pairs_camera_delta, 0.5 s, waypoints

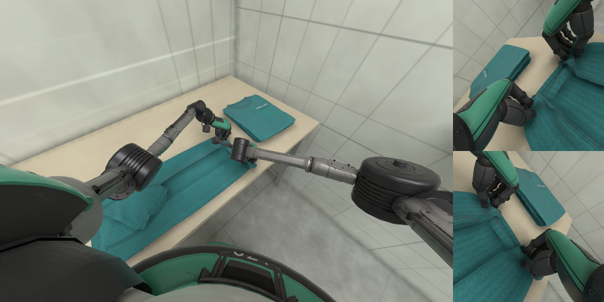R 81 40 684, 1 62 78, 48 -69 54, 2, tips 16 36 125, 23 53 126, 2 51 125, -13 49 123, -28 49 109. L -14 -61 767, 1 62 78, -96 22 -16, 1, tips 15 -34 125, 22 -50 126, 5 -51 126, -13 -48 122, -28 -49 109. Base. Head 14 49. Camera 1378, -1 -63 -78

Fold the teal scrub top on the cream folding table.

R: position x=-8 y=-17 z=-32 rotation rx=-0.3 ry=+0.1 rz=-0.1 grip=-2 thumb thumb_x=+4 thumb_y=+37 thumb_z=-19 index index_x=-4 index_y=-20 index_z=-9 middle middle_x=+3 middle_y=-11 middle_z=-6 ring ring_x=+0 ring_y=-1 ring_z=-1 little little_x=+0 little_y=+1 little_z=+0 | L: position x=-10 y=-16 z=-31 rotation rx=-0.3 ry=-0.1 rz=+0.1 grip=-1 thumb thumb_x=+4 thumb_y=-39 thumb_z=-19 index index_x=-3 index_y=+21 index_z=-10 middle middle_x=+0 middle_y=+10 middle_z=-5 ring ring_x=+0 ring_y=+0 ring_z=+0 little little_x=+0 little_y=-1 little_z=+0 | base forward=+0 left=+0 turn_left=+0.0
